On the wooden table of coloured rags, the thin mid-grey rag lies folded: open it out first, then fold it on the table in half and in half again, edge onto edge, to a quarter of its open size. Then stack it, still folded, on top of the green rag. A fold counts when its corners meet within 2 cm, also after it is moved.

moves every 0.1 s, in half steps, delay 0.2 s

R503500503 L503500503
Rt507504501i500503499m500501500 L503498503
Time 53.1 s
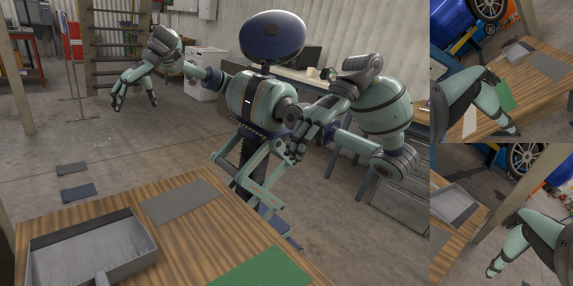C527 R444567430500600500418500443096t515488623i521606624m504606625r487607622e459547523 L560568380501600501582499557096t515512623i521394624m504394625r487393622e635580399

R503498503t537527501i501509496m500509499r500504499
Rt558557487i503525486m500522495r499513495
Rt551582467i505531479m500539482r497528485
Rt512589453i505530475m500536479r495531480
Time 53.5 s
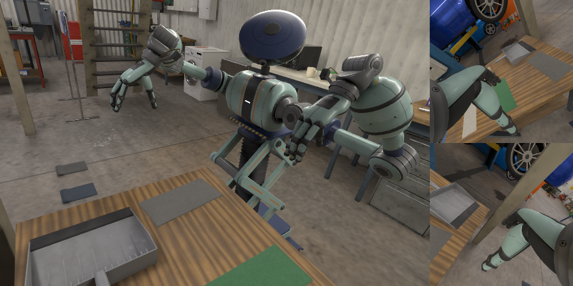C527 R444568430500600500418500443095t537501625i522610622m504612625r487609621e459547523 L560568380501600501582499557096t515512623i521394624m504394625r487393622e635580399

Rt487564462
Ri501504496m501508493r498509492
Rt487510496i499498502m501499501r500503497
Rt495494506i493475519m500472518r500490508
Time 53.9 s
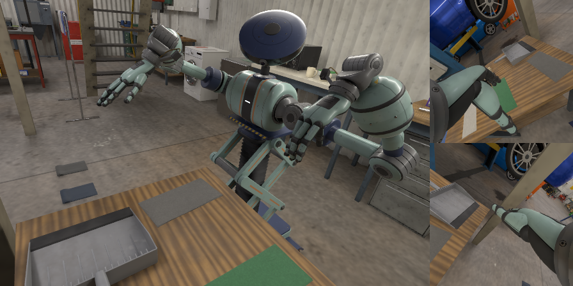C527 R444567430500600500418500443035t567596578i526641600m504651604r483641602e459546523 L560568380501600501582499557096t515512623i521394624m504394625r487393622e635580399

Rt492479512i490441528m499426517r502451520
Rt483464511i492420521m501401481r506410500
Rt471456501i497434507m502423454r507413461
Rt472462495i500464498m503465454r505447447
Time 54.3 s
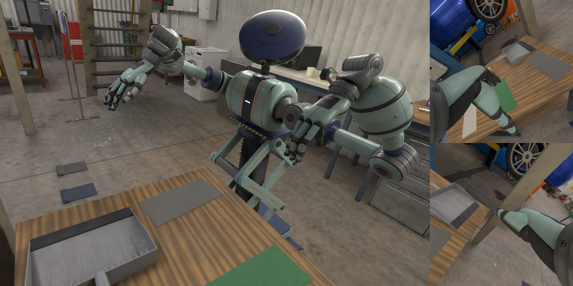C527 R444567430500600500418500443000t554589586i518604625m503601625r484612618e459546523 L560568380501600501582499557096t515512623i521394624m504394625r487393622e635580399

Rt480478494m501493478
Rt489488498i500497499
Rt497498497i501497499m500499498r500500496
Rt498498498m500500499
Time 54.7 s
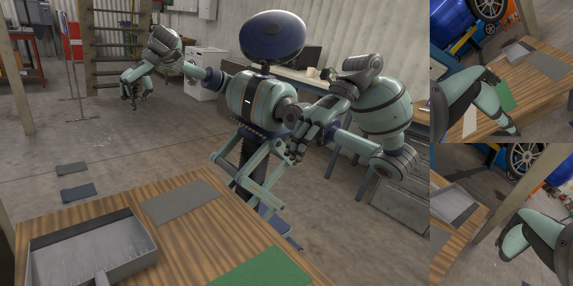C527 R444567430500600500418500443000t524547584i516554626m506544576r490540568e459546523 L560568380501600501582499557096t515512623i521394624m504394625r487393622e635580399

Rt499499497i501496499 Li501500500r500511501
Ri500496499 Li502500500m501500500r500542494
Rt499499499i500497499 Lm502500500r502564467
Ri500499500 Li502500500r503552448
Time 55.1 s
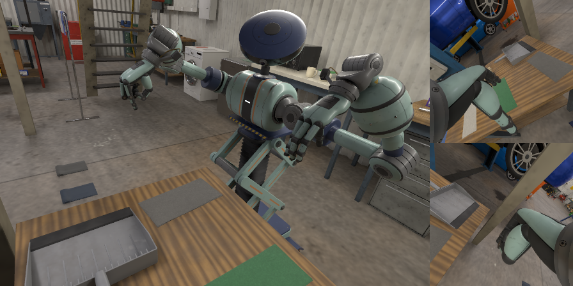C527 R444567430500600500418500443000t522545581i517550625m506544574r490540566e459546523 L560568380501600501582499557096t515512623i522395624m504394625r487400622e635580399

Lr503525455
Lr501503475
Lr500500492
Lr500500496
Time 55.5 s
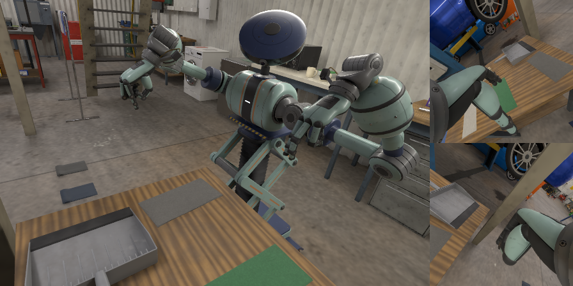C527 R444567430500600500418500443000t521544580i517547624m506544574r490540566e459546523 L560568380501600501582499557096t515512623i524395624m506394625r490460572e635580399

R503496503 L503494503
R503486503e504496487 L503484503e500470500
R503470503e504480487 L503472503e499458499
R504458504e504468487 L503460503e499446499
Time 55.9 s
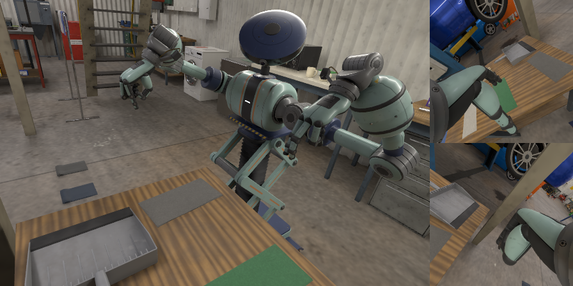C527 R443567430500600500418500443000t521544580i517548624m506544574r490540566e459546523 L560567380501600501583499556096t515512623i524395624m506394625r490460567e635580399

R504450504e506464487 L503450503e500436500
R503448503e508464485 L503448503e500432500
R503456503e505468486 L503454503e500440500
R503458503e505468486 L503456503e499442499
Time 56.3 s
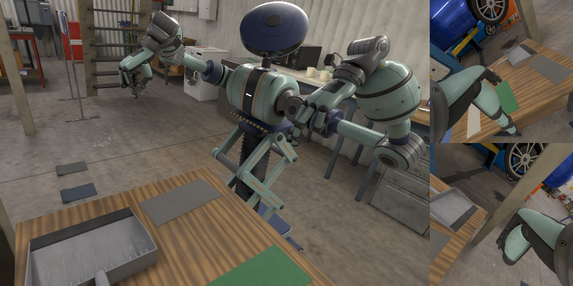C527 R444557430500600500418500443000t521544580i517548624m506544574r490540566e459538523 L560557380501600501582499557096t515512623i524395624m506394625r490460566e635571399

R503462503e504472487 L503462503e499446499
R504458501e505470486 L503460503e500444500
R503460503e504470487 L503460503e500444500
R503458503e504468487 L503458503e499442499
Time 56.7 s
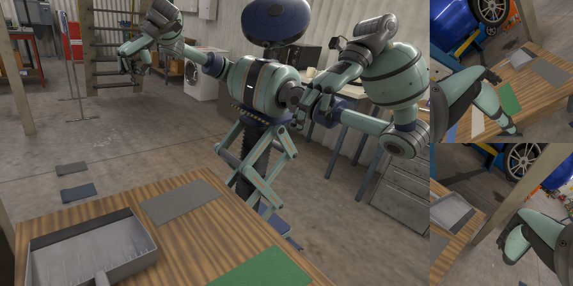C527 R443548430500600500418500443000t521544580i517548624m506544574r490540566e459529523 L560548380501600501582499557096t515512623i524395624m506394625r490460566e635562399

R504458504e505468486 L503456503e499442499
R504460504e505470486 L503458503e499442499
R503464503e505472486 L503464503e500446500
R503470503e501476487 L503472503e500454500
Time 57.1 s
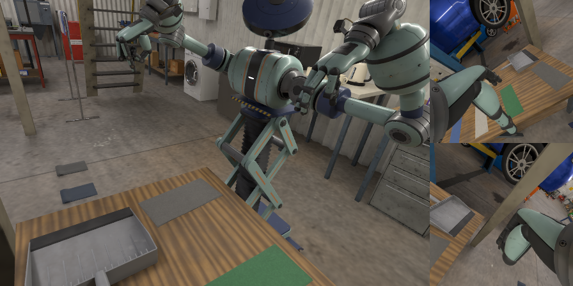C527 R444538430500600500418500443000t521544580i517548624m506544574r490540566e459519523 L560539380501600501582499557096t515512623i524395624m506394625r490460566e635552399

R503484503e499490486 L503484503
R503496503
hold
hold
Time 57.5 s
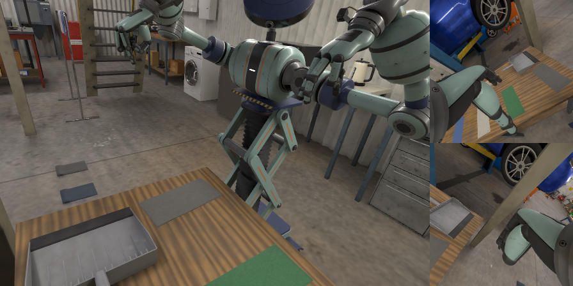C527 R444534430500600500418500443000t521544580i517548624m506544574r490540566e459512524 L560534380501600501582499557096t515512623i524395624m506394625r490460566e636546399

hold
hold
L504498501
L504504498500502500500
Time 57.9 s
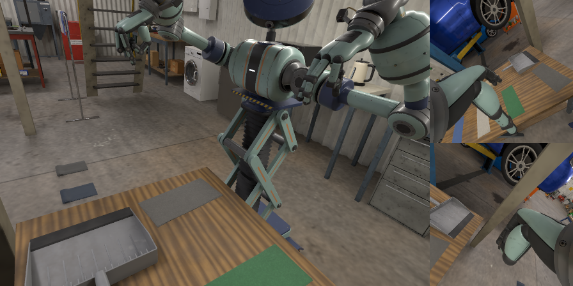C527 R443534430500600500418500443000t521544580i517548624m506544574r490540566e459513524 L560534380501600501582499557096t515512623i524395624m506394625r490460566e636547399

L504512493503504500500
L502522486506506500500
L501534482506510500500e493516496
L500544479507514498500e487526494
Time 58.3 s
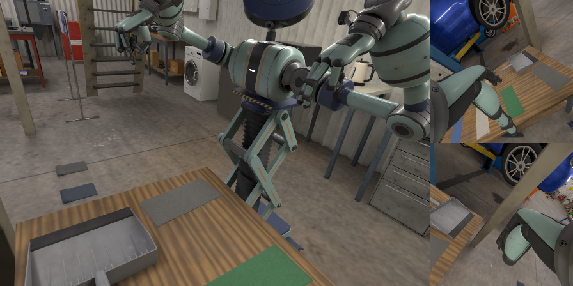C527 R443534430500600500418500443000t521544580i517548624m506544574r490540566e459513524 L560536378501600502584498555096t515512623i524395624m506394625r490460566e635548399

L496556478508518500500e486528495
L489568476508522500500e489532498
L482576478508526500500e481536497
L472582483508530500500e469542493
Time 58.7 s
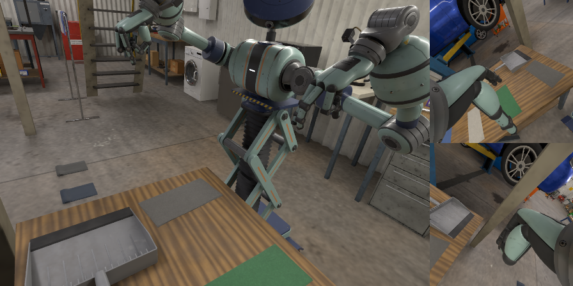C527 R443534430500600500418500443000t521544580i517548624m506544574r490540566e459513524 L559548373502600508589495544096t515512623i524395624m506394625r490460566e633558398

L461590489510534501500e459544492
L449596497509538502500e454546494
L435596506506540503500e442546493
L424596518504544504500e429546492
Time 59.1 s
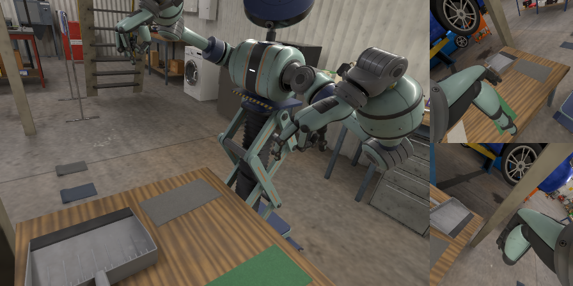C527 R444534430500600500418500443000t521544580i517548624m506544574r490540566e459513524 L551567370505599515597492521096t515512623i524395624m506394625r490460566e626571398

L415592528502548507500e418546493
L407584537499548507500e408546494
L403576547499550507500
L401568556498552509500
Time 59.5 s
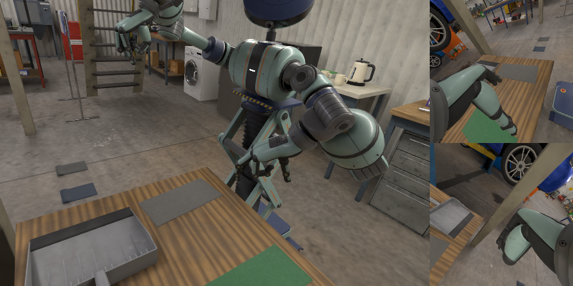C527 R443534430500600500418500443000t521544580i517548624m506544574r490540566e459513524 L533588373507599516599495486096t515512623i524395624m506394625r490460566e614582398

L402560563495550509500
L408550565493546510500e401520507
L415540563493544510500e406512509
L425532562492542509500e410506510
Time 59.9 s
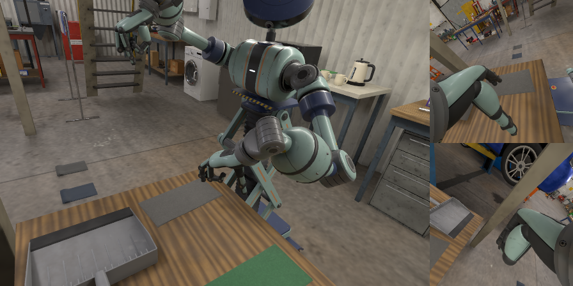C527 R443534430500600500418500443000t521544580i517548624m506544574r490540566e459513524 L511603385507599511586500450096t515512623i524395624m506394625r490460566e596590398

L435526560490536508500e418504512
L446520551493530507500e430500512
L458514543495526506500e437498510
L469508534495520506500e449496508
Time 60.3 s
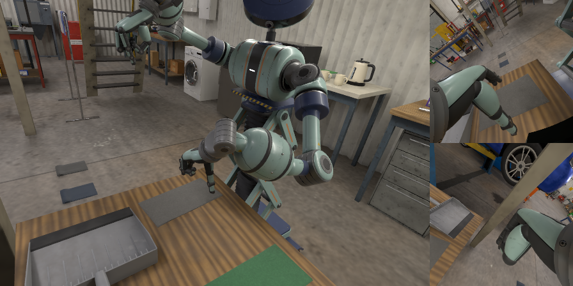C527 R443534430500600500418500443000t521544580i517548624m506544574r490540566e459513524 L494610398503600503567501426096t515512623i524395624m506394625r490460566e580592400

L481504524496512504500
L492502512499506501500
hold
hold
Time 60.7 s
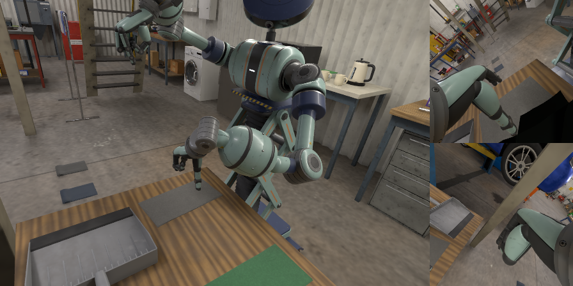C527 R443534430500600500418500443000t521544580i517548624m506544574r490540566e459513524 L487613404500600500557500418096t515512623i524395624m506394625r490460566e573592401

hold
hold
hold
L506496503
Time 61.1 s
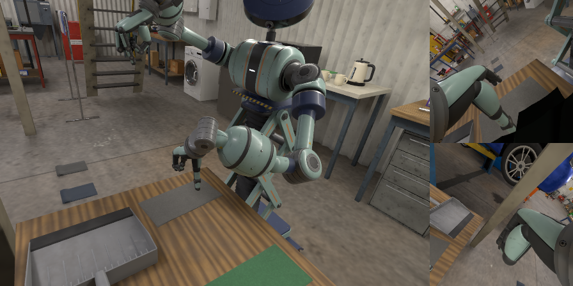C527 R443534430500600500418500443000t521544580i517548624m506544574r490540566e459513524 L487613404500600500556500417096t515512623i524395624m506394625r490460566e572592402

hold
hold
L503498503
hold
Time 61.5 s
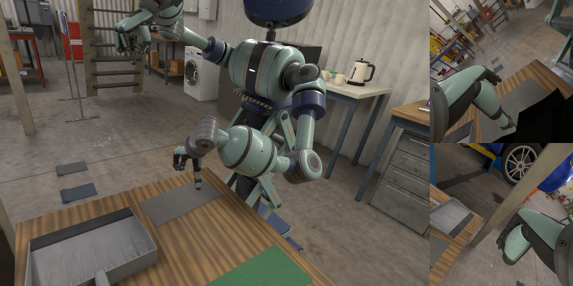C527 R443534430500600500418500443000t521544580i517548624m506544574r490540566e459513524 L488612404500600500556500417096t515512623i524395624m506394625r490460566e573592402

L503508503t500497501i500506501m500503500
L503534503t500494501i500509501m500506500
L503552503t500491501i500511501m500509500
L503552503t500490501i500510500m500511500
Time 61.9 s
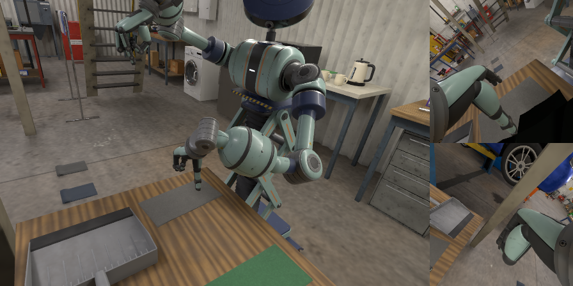C527 R443534430500600500418500443000t521544580i517548624m506544574r490540566e459513524 L488614404500600500557500417096t515511623i524398625m506395625r490460566e573592402

L501538501t500490500i500511500m500511500
L503518503t500489500i500511500m500511500
Lt500489500i500511500m500511500
L503498503t500489500i500504500m500511500
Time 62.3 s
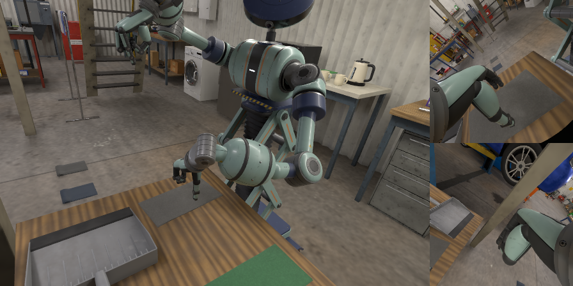C527 R443534430500600500418500443000t521544580i517548624m506544574r490540566e459513524 L488624404500600500557500418073t515499625i524412626m506408625r490460566e575596404

Lt500496500i500504500m500505500
Lt500497500m500504500
Lt500499500
L501502501t501485498i499507499m500508498r500500498
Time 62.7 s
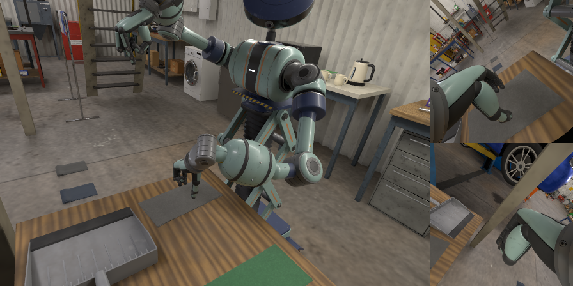C527 R443534430500600500418500443000t521544580i517548624m506544574r490540566e459513524 L488624405500600500556500417054t515488625i524420626m506419625r490460566e575596404

L501506501t500499500i500500499m501501500r500500499
L503506503t500501500i500499500
L503506503r500500501
L503508503m500498500
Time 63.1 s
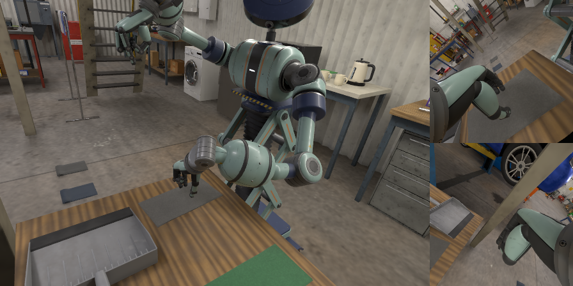C527 R443534430500600500418500443000t521544580i517548624m506544574r490540566e459513524 L488626405500600500556500417043t516482624i523423625m506423625r490460565e575596404

L503508503
L501506501
L501506501
L503508500
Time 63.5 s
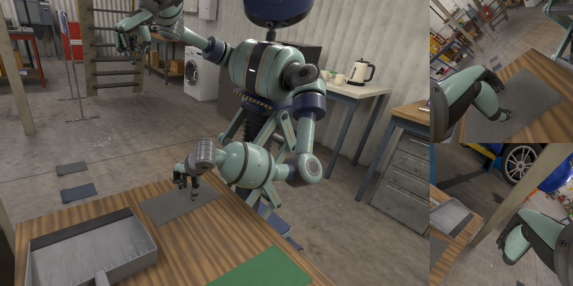C527 R443534430500600500418500443000t521544580i517548624m506544574r490540566e459513524 L488628405500600500556500417050t515486624i524421625m507421625r490460566e575597405

L503508500
L503506503
L503506503
L503498503t500499500
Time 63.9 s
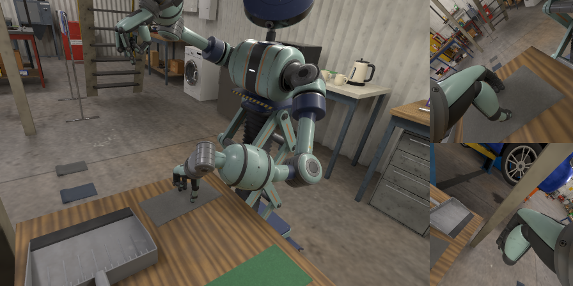C527 R443534430500600500418500443000t521544580i517548624m506544574r490540566e459513524 L488629405500600500556500417050t515486624i524421625m507420625r490460566e575598405

R503500503 Li500499500
hold
hold
hold
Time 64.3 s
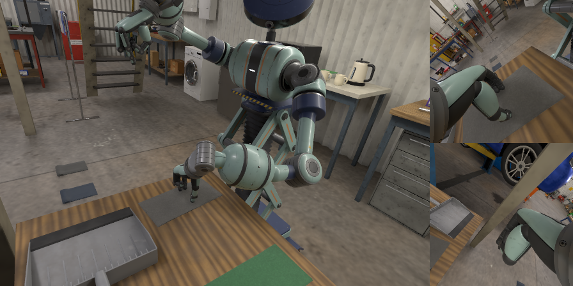C527 R443534430500600500418500443000t521544580i517548624m506544574r490540566e459513524 L488629405500600500556500417050t515486624i524421625m507420625r490460566e576598405

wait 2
L503500500
L503502500
L501506501
Lt499500500
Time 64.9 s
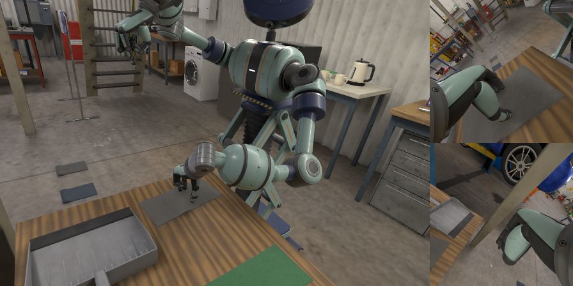C527 R443534430500600500418500443000t521544580i517548624m506544574r490540566e459513524 L488630405500600500556500417050t515486624i524420625m507420625r490460566e576598405

hold
R501500501
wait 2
L504506501
L513506495500502500500
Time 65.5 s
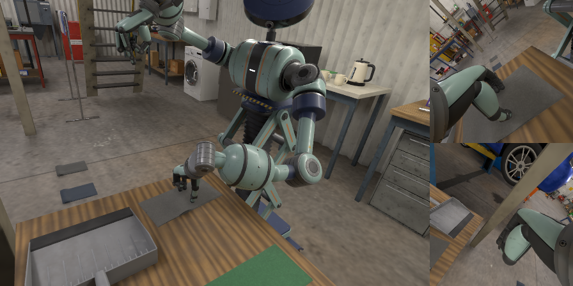C527 R443534430500600500418500443000t521544580i517548624m506544574r490540566e458513524 L487630405500600500557500418050t515486624i524421625m507421625r490460566e575598405

L524504489500504500500
L534504480500506500500i500501500
L544504475500508500500
L548504474500508500500
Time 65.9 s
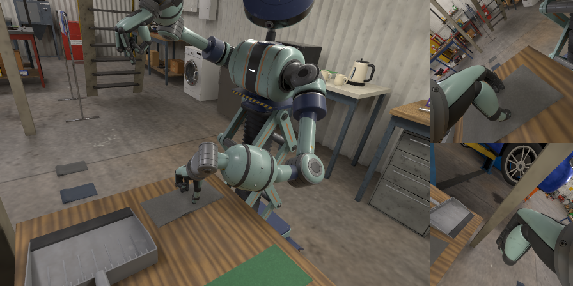C527 R443534430500600500418500443000t521544580i517548624m506544574r490540566e458513524 L490630403500600500555500416049t514485624i524420625m507420625r490460566e577598405

L544504475500508500500
L536504481500506500500t501502501i500502500
L528504487499506499500
L517504494t502502501
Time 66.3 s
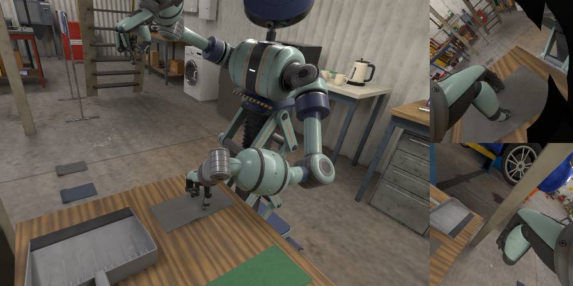C527 R443534430500600500418500443000t521544580i517548624m506544574r490540566e458513524 L499630397499600499550500413049t514485624i524420625m507420625r490460566e583596403

Li501501500
L506504500501500499500
hold
hold
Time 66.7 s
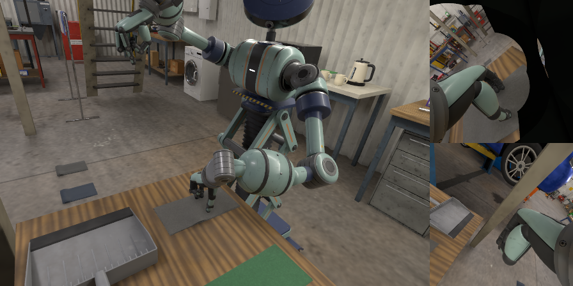C527 R443534430500600500418500443000t521544580i517548624m506544574r490540566e458513524 L501629396500600499548499412050t514485625i524421625m507420625r490460566e586595402

R507502501500498500500 L503502500t502502499
R523522502496490502500 L508484497501496501500
R540542504494480503500 L515466489504492504500t502502499i499500500
R554558506492472503500 L524464479506490505500t501500500
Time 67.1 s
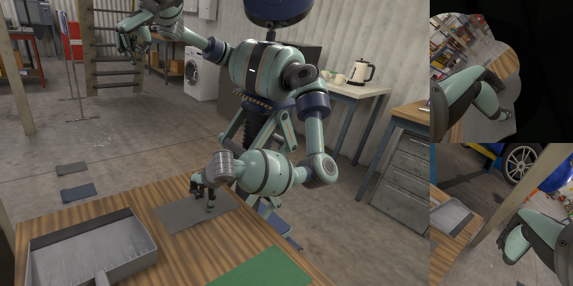C527 R444534430500600500418499442000t521544580i517548624m506544574r490540566e458513524 L501629396500600499548499412050t515486625i524421625m507420625r490460566e585595402

R564566507490466502500 L533476473507492504500t499499500
R565570505490466502500 L531496474504494501500i500499500
R565572505490464502500 L522512482501496501500
R564572504490464505500 L511510491501498501500
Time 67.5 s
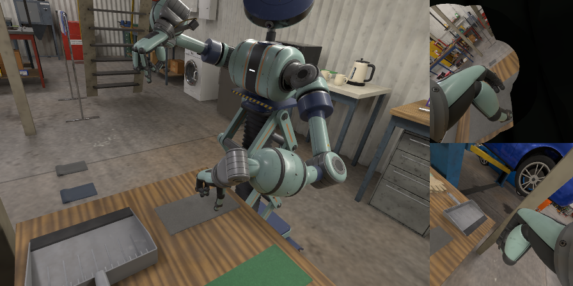C527 R456548430498600493433493426000t521544580i517548624m506544574r490540566e452521530 L507623391497600503554504416051t516487624i523421625m507420625r490460566e590593400

R565574505490464505500 L504502498
R565572505490466502500
R565572505490466502500
R565572505489464503500
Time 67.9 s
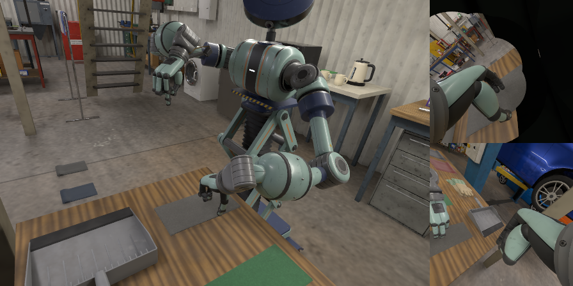C527 R470564431498599485456485411000t521544580i517548624m506544574r490540566e447532534 L508625389497600504555505416051t515486624i524421625m507420625r490460566e593593400

R565572505489464503500
R563572506492466503500
R564574504492466503500
R565572505489464503500
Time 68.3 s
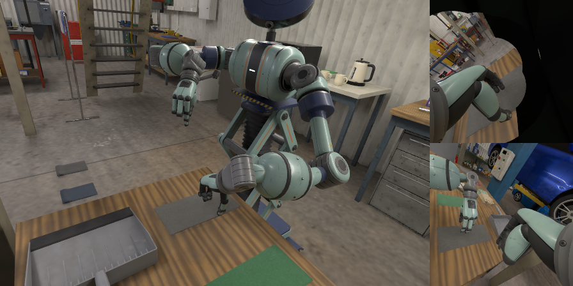C527 R484581431500597476482477404000t521544580i517548624m506544574r490540566e445545537 L508625389497600504555505416051t515486624i524421625m507420625r490460566e592593400

R565574505489464503500
R565574505492464503500
R564574501492466503500
R557574485493476502500
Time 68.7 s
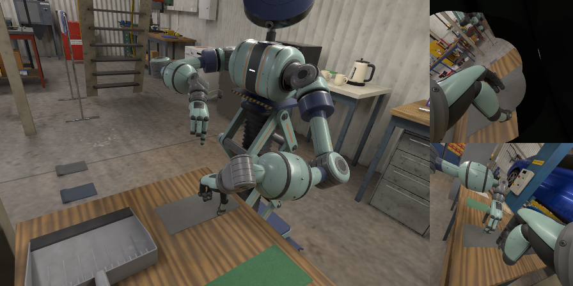C527 R498597432505595470509469405000t521544580i517548624m506544574r490540566e445558537 L508625389497600504555505416051t515486624i524421625m507420625r490460566e592593400

R552576466496488502500
R537566453
R524554446
R515544457500500500500
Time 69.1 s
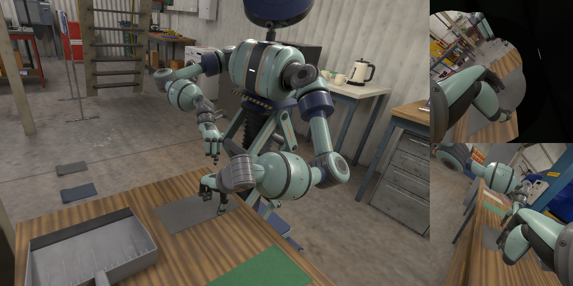C527 R509613426508594467523466409000t521544580i517548624m506544574r490540566e450570532 L508625389497600504555505416051t515486624i524421625m507420625r490460566e592593400

R511536473
R507520490
R503506500
hold
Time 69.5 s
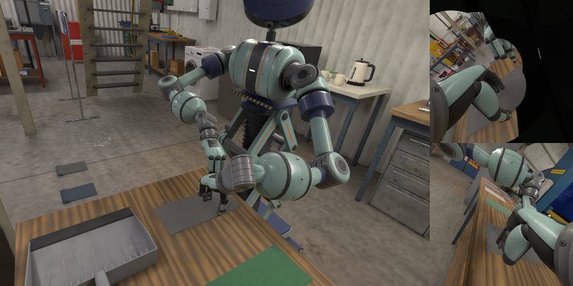C527 R512623418508594467524466409000t521544580i517548625m506544574r490540566e457576525 L508625389497600504555505416051t515486624i524421625m507420625r490460566e592593400

hold
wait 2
R504498504
hold
R504498504
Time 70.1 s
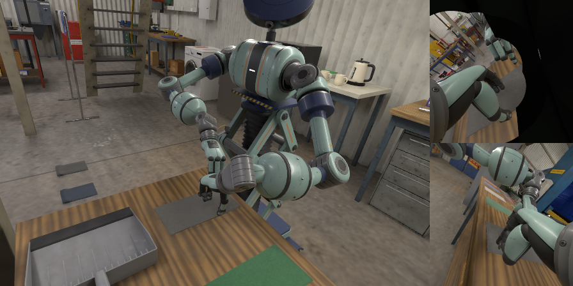C527 R512623417508594467523466409000t521544580i517548624m506544574r490540566e457577524 L508625389497600504555505416051t515486624i524421625m507420625r490460566e592593400

hold
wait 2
Le484486491
Le492470482
Le493464478
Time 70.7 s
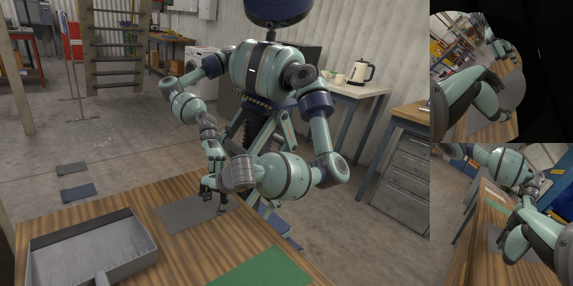C527 R512623418508594467523466409000t521544580i517548625m506544574r490540566e457577525 L508625389497600504555505416051t515486624i524421625m507420625r490460566e592593400

Le491464481
Le486466482
Le485468484
L503500503e484472485
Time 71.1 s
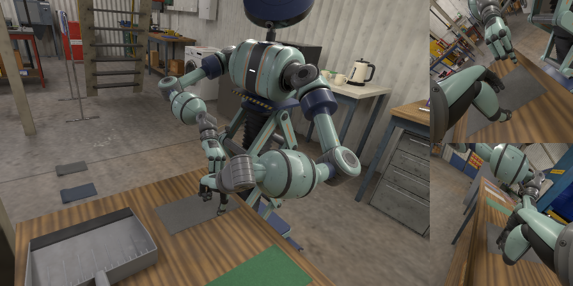C527 R512623418508594467523466409000t521544580i517548625m506544574r490540566e457577525 L508625389497600504555505416051t515486624i524421625m507420625r490460566e596585396

Le482472487
Le480472487
Le480482492
hold
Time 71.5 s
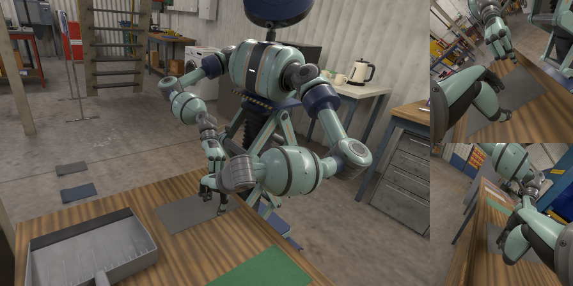C527 R512623418508594467523466409000t521544580i517548625m506544574r490540566e457577525 L508625389497600504555505416051t515486624i524421625m507420625r490460566e598577392

hold
hold
R504502501
R504506498
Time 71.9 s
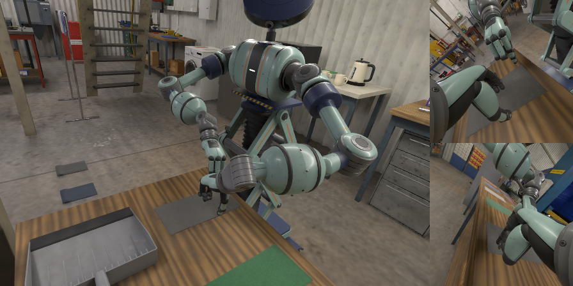C527 R512623418508594467523466409000t521544580i517548625m506544574r490540566e457577525 L508625389497600504555505416051t515486624i524421625m507420625r490460566e599573391

R503508497
R501508496
R501508496
R503508497
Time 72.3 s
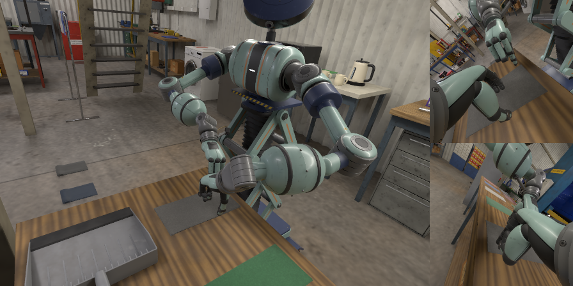C527 R512624417508594467523466409000t521544580i517548625m506544574r490540566e458578524 L508625389497600504555505416051t515486624i524421625m507420625r490460566e599573391

R503510500
R503510503
R503510503
R503510503
